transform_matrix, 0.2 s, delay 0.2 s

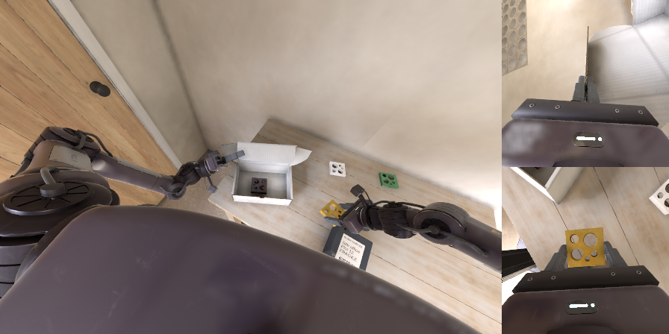R 377 -210 891, 23 34 -91, 84 -55 0, 69. L 443 179 988, 60 -78 21, 47 13 -87, 3. Base. Camera 117 23 1500, 48 17 -86, 34 -94 0
right matrix: 0.496 0.837 0.230 0.377 0.763 -0.547 0.344 -0.210 0.414 0.005 -0.910 0.891; gripper: 0.069
left matrix: -0.652 0.468 0.597 0.443 -0.619 0.126 -0.775 0.179 -0.438 -0.875 0.207 0.988; gripper: 0.003
base: 0.000 0.000 0.000

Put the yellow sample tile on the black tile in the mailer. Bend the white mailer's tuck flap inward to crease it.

right matrix: 0.681 0.662 0.313 0.392 0.602 -0.750 0.276 -0.097 0.418 0.000 -0.909 0.893; gripper: 0.060
left matrix: -0.735 0.211 0.644 0.427 -0.648 0.061 -0.759 0.199 -0.199 -0.976 0.092 0.997; gripper: 0.045
